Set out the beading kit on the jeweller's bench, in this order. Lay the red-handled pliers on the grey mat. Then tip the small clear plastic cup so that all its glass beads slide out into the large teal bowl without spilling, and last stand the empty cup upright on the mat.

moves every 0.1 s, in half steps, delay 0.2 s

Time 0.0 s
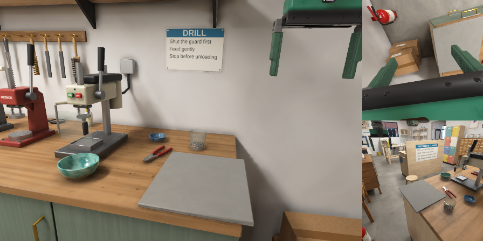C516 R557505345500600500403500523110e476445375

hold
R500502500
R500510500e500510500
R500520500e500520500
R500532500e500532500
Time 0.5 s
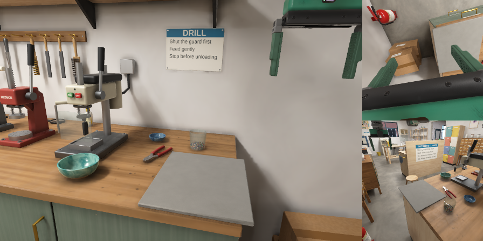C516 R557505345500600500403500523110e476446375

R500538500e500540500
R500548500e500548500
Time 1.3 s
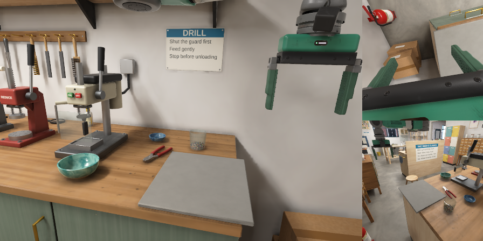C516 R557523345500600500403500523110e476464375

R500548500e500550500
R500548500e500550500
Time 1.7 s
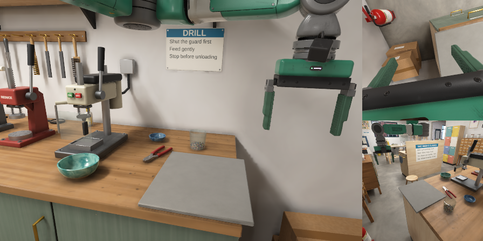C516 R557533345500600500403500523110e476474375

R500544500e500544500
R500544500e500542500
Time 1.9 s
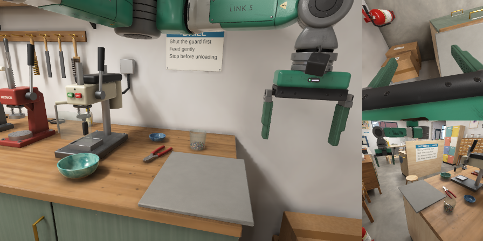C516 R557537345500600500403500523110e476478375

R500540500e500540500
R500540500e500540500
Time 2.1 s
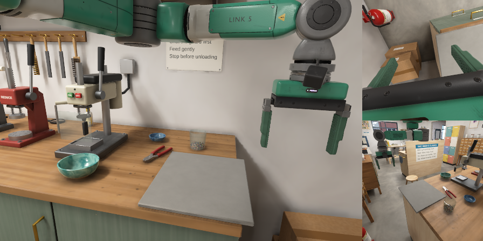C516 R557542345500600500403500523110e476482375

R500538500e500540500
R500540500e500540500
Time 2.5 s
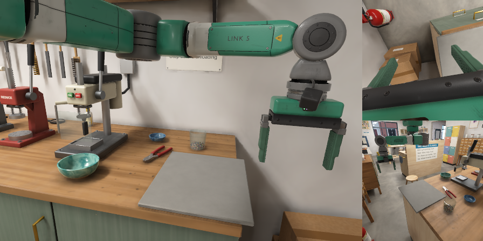C516 R557550345500600500403500523110e476490375

R500538500e500540500
R500538500e500538500
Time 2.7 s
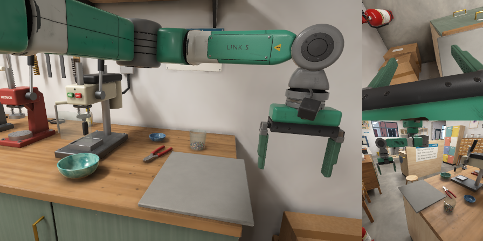C516 R557554345500600500403500523110e476494375

R500538500e500538500
R500538500e500536500
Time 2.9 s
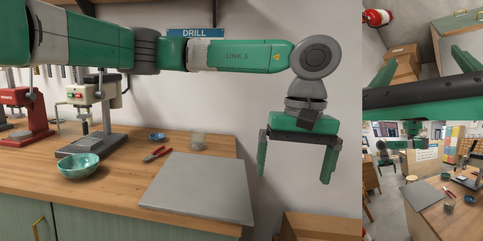C516 R557557345500600500403500523110e476498375

R500536500e500536500
R500534500e500534500
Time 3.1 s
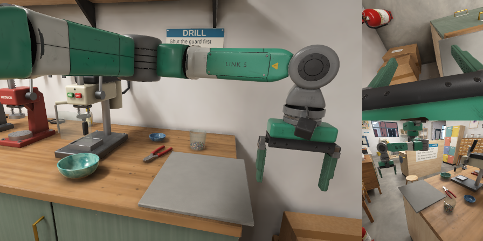C516 R557560345500600500403500523110e476500375

R500526500e499528503
R500516500e500522500
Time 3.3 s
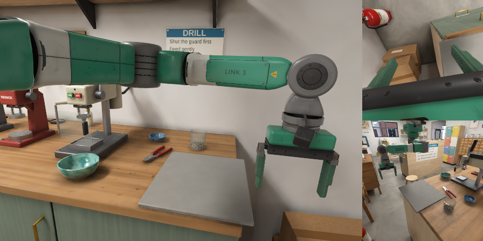C516 R557564345500600500403500523110e476503375

Re498512501
hold
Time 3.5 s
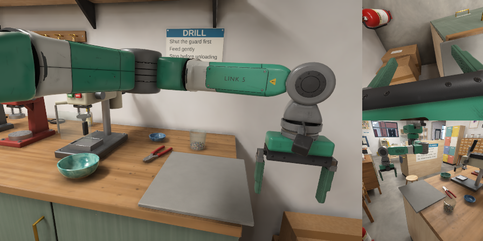C516 R557567345500600500403500523110e476507375

hold
hold
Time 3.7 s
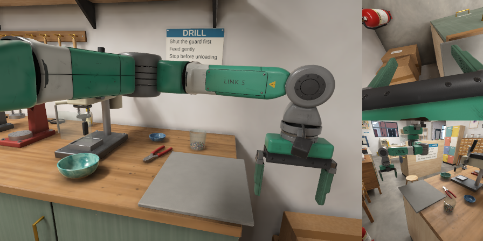C516 R557567345500600500403500523110e476508375

R484502523500500500466
R467504545
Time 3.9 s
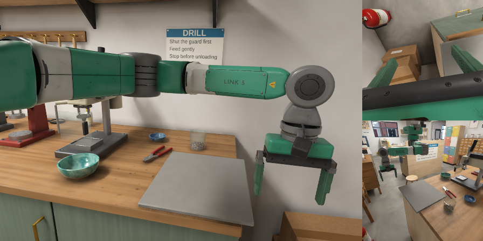C516 R557567345500600500403500523110e476508375

R447508574500502500500
R440508586500504500500e427502528
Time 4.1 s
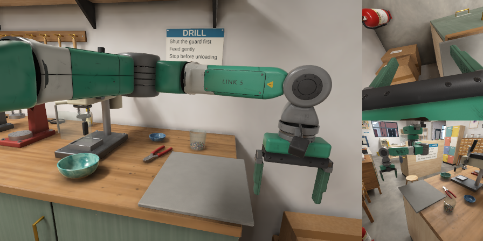C516 R554568349500600500403500523084e472508377

R434508593500506500500e420498527
R433508595500508500500e418498523
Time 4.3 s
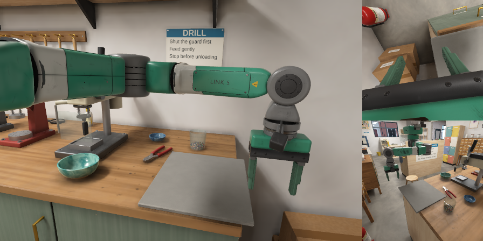C516 R548568357500600500403500525076e465509380

R433508595500508500500e420502518
R433508595501508502500e425500513
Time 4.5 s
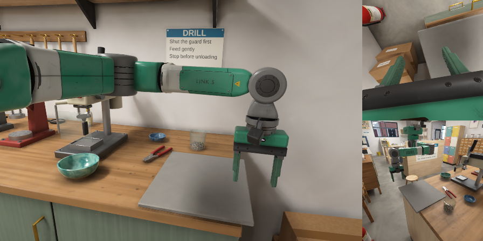C516 R543569364500600500404500526076e461508381

R434508593501508502500e430502509
R435508594500510500500e435498507
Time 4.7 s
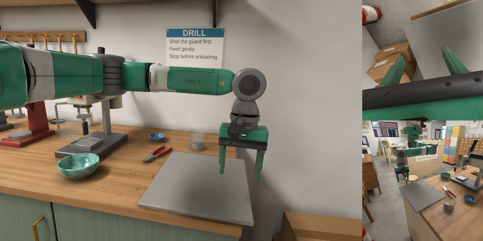C516 R535570376500600500405500530076e449509384

R433508595500510500500
R433508595501508502500
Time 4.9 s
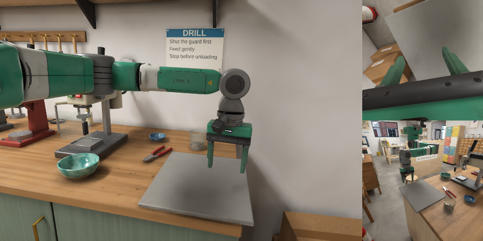C516 R531570383500600500405500532076e446509384

R434508593501508502500
R434508593500508500500
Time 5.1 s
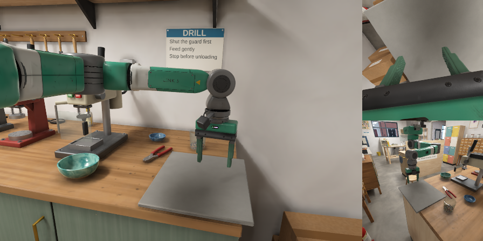C516 R522571395500600500407500536076e436509385

R431508596500510500500e453498497
R433508595502510499500
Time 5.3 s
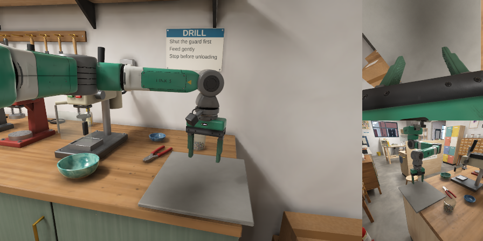C516 R518572401500600500408500538076e434509385

R435508594503510501500
R433508595503508501500
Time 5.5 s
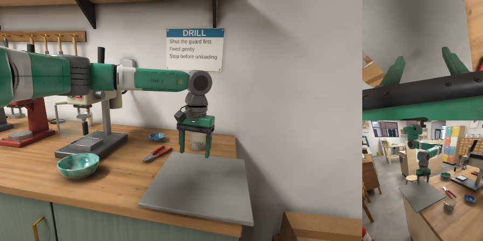C516 R511573411500600499409500541076e430510385

R433508595500508500500
R435510594500508500500e493500499
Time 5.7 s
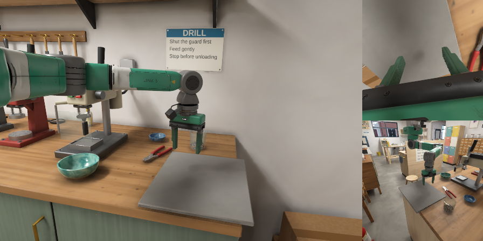C516 R505574420500600500410500544076e427510385

R434512593e500496500
R435512594503504501500
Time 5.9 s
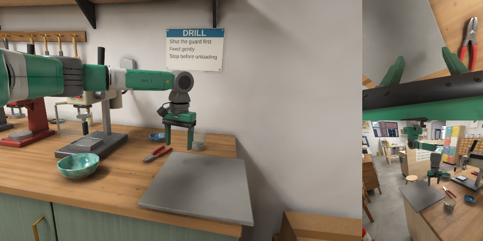C516 R497575432500600499412501547076e425511384

R435514594
R438514588
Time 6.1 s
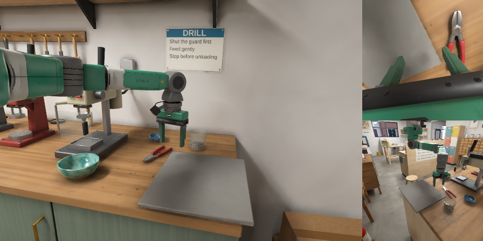C516 R492576439500600499412501548076e425510384

R452514569
R465510550
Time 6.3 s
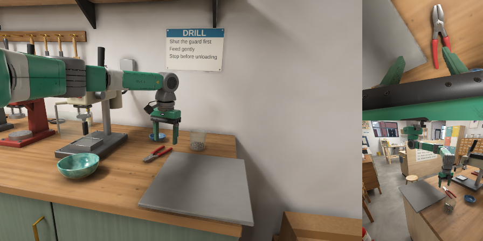C516 R485577448500600499413500549076e427511385

R483506527
R496502511
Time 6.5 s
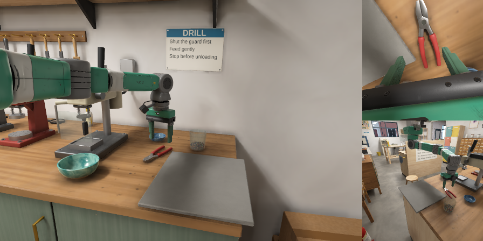C516 R480578456500600499413500549076e431512385

hold
hold
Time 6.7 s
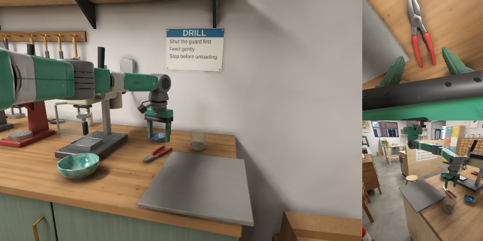C516 R479579457500600500413500549076e432512385

R500500500
R500516500
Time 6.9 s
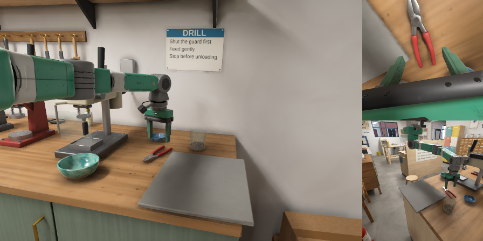C516 R479579457500600500413500549076e432512385

R500546500
R502566499
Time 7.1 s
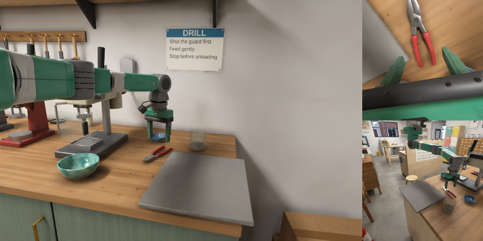C516 R479579457500600500413500549076e432512385

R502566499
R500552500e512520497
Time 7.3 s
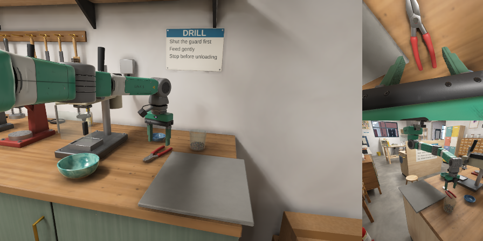C516 R479586457500600500413500549076e433516384

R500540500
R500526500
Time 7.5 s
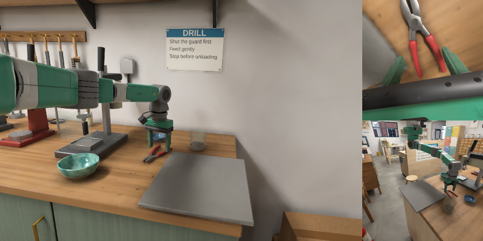C516 R479592457500600500413500549076e435519384

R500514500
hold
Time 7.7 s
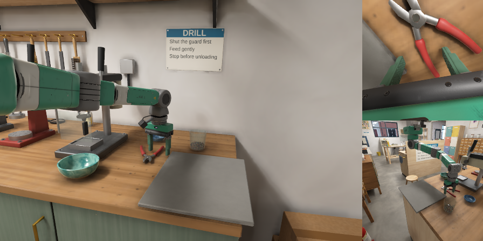C516 R479594457500600500413500549076e435519384

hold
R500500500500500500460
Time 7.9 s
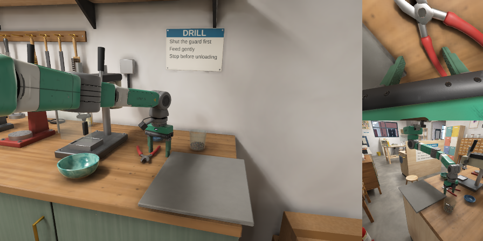C516 R479595457500600500413500549076e436520384

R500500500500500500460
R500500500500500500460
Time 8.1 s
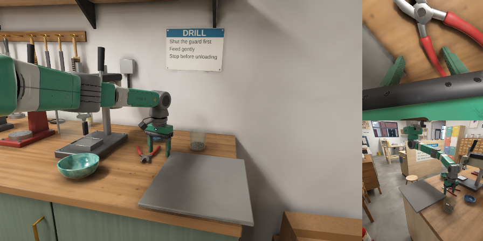C516 R479595457500600500413500549061e436520384

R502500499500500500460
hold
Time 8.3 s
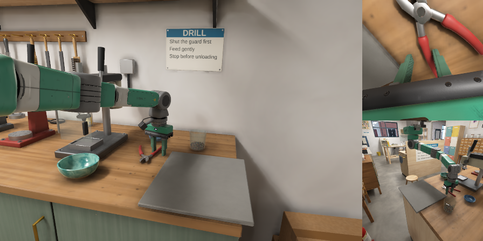C516 R479595457500600500413500549021e436520384

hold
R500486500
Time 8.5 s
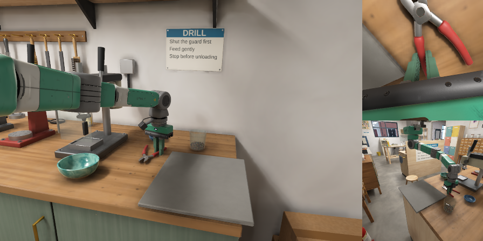C516 R479595457500600500413500549013e436520384

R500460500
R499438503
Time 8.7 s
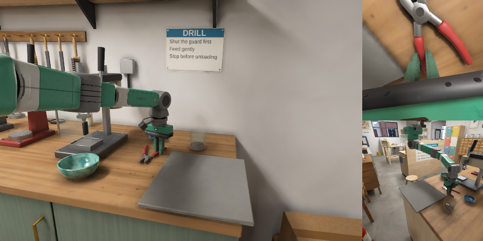C516 R479594457500600500413500549013e436520384

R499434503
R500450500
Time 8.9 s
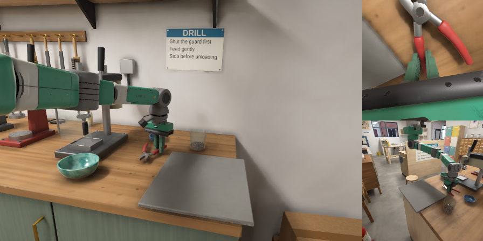C516 R479590457500600500413500549013e435519384

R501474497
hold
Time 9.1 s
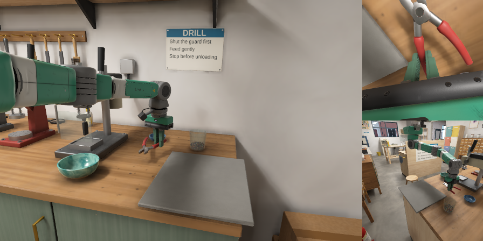C516 R479583457500600500413500549013e433515385

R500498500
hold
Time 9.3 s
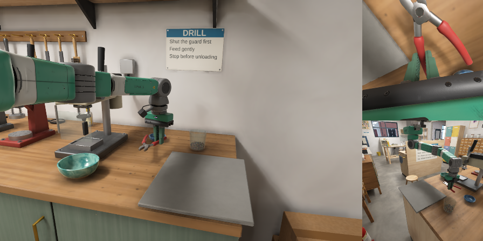C516 R479582457500600500413500549013e432514385

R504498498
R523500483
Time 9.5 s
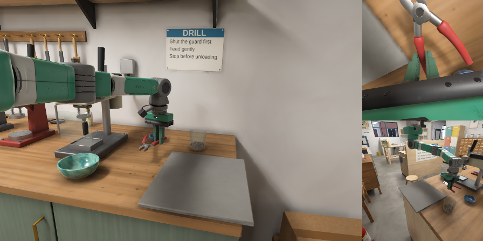C516 R479582457500600500413500549013e433514385

R547500464e496494500
R573500442e498494501
